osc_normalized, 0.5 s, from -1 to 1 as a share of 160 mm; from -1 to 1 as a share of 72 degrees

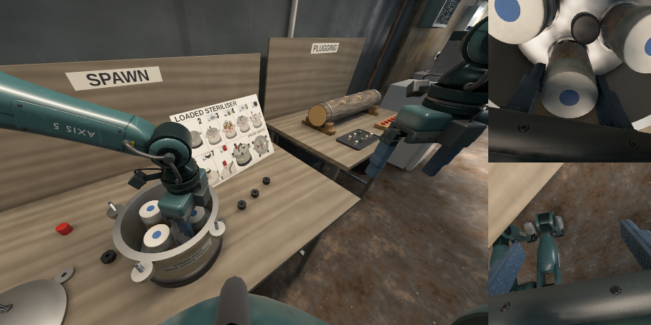R 347 -328 269, -1 1 -100, 0 -100 -1, 110. L 351 103 128, 0 1 -100, 97 -26 0, 54. Base. Camera 116 -4 475, 80 -4 -61, -5 -100 0

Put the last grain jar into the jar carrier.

[0.000, 0.000, 0.000, 0.000, 0.000, 0.000, -1.00, -0.004, 0.000, -0.085, 0.000, 0.000, 0.000, 0.12, 0.000, 0.000, 0.000]
